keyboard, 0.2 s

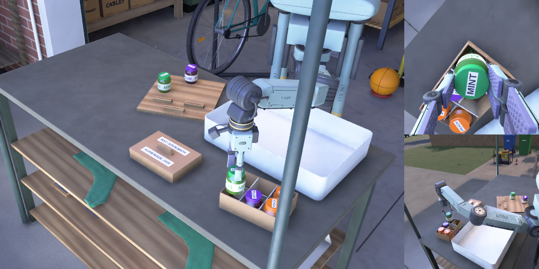R 121 815 980, 0 100 0, -7 0 100, 44. Base. Camera 957, 2 58 81, 100 -3 0

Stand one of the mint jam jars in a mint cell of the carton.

> f13 x8
